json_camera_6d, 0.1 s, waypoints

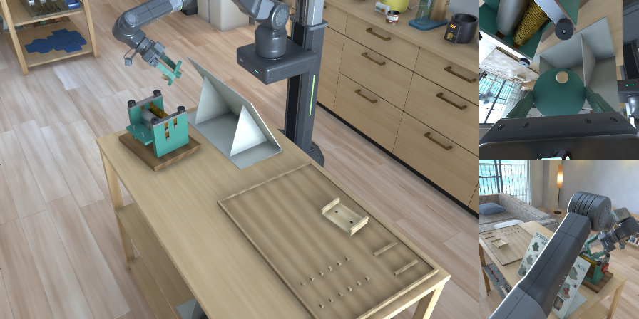R -238 -318 1693, 73 62 29, 0 -43 90, 99. Base. Camera 1073, 0 -78 -63
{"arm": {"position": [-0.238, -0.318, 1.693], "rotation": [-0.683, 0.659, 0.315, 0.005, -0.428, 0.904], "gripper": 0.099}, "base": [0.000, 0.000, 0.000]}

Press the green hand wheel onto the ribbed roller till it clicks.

{"arm": {"position": [-0.238, -0.318, 1.693], "rotation": [-0.683, 0.662, 0.309, -0.002, -0.424, 0.906], "gripper": 0.086}, "base": [0.000, -0.022, 0.000]}
